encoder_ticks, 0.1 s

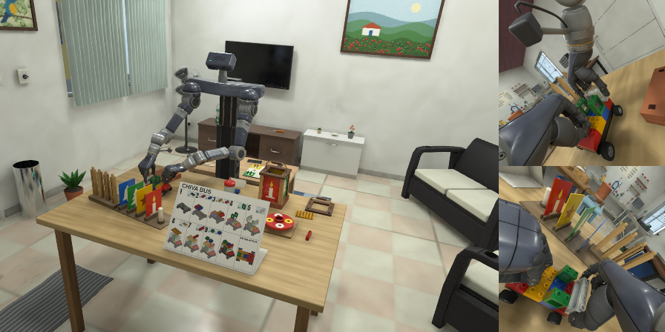R joints 25 44 -51 70 17 -65 27, 637 -169 74, 1 -1 -100, 100 -2 1, 39, tips 13 8 124, 20 79 126, 6 45 62, -10 43 56, -22 42 51. L joints -6 32 -18 62 50 -39 -46, 615 -69 73, 29 -33 -90, -58 68 -44, 0, tips 15 -42 124, 24 -50 125, 6 -50 125, -10 -41 60, -22 -41 55. Torso joints 599. Base. Camera 2138 962 906, -88 -31 -37, -35 93 6
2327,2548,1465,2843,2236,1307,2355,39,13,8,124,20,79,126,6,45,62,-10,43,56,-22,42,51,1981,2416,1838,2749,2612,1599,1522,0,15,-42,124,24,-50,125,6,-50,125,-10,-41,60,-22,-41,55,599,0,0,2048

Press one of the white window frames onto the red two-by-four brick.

2325,2538,1461,2822,2233,1329,2353,24,18,50,114,19,39,112,6,44,63,-10,43,56,-21,41,51,1980,2421,1838,2741,2615,1600,1519,0,16,-47,122,23,-47,124,6,-47,124,-10,-41,61,-21,-41,55,599,0,0,2048
